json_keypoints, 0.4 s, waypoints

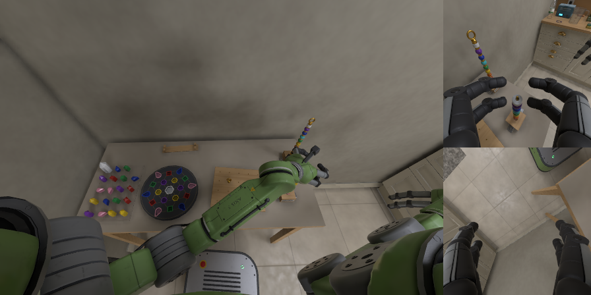R 300 -634 219, 0 0 -100, 51 86 0, 126, tips 18 -74 147, 18 74 147, -18 74 147, -18 -74 147. L 432 -291 285, 51 -68 -53, -80 -61 0, 32, tips 18 24 131, 18 -24 130, -18 -24 131, -18 25 130. Base. Camera 105 0 814, 58 4 -81, 6 -100 0
{"right": {"points": [300.6, -634.2, 338.8, 262.9, -696.9, 218.9, 337.9, -571.5, 218.8], "thumb": [18.4, -73.8, 146.7], "index": [18.4, 73.7, 146.7], "middle": [-18.4, 73.7, 146.7], "ring": [-18.4, -73.7, 146.7]}, "left": {"points": [370.3, -210.2, 348.8, 411.4, -307.0, 285.4, 452.7, -275.4, 285.4], "thumb": [18.4, 24.3, 130.7], "index": [18.4, -23.7, 130.5], "middle": [-18.4, -24.3, 130.5], "ring": [-18.4, 24.5, 130.5]}, "base": [0.0, 0.0, 0.000]}

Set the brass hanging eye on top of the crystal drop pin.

{"right": {"points": [300.3, -633.7, 339.3, 262.6, -696.4, 219.4, 337.6, -571.0, 219.2]}, "left": {"points": [359.8, -152.8, 337.6, 390.6, -253.2, 274.0, 435.0, -226.1, 273.9], "thumb": [18.4, 24.2, 130.7], "index": [18.4, -23.8, 130.4], "middle": [-18.4, -24.3, 130.2], "ring": [-18.4, 24.3, 130.2]}, "base": [-0.1, 0.0, 0.000]}
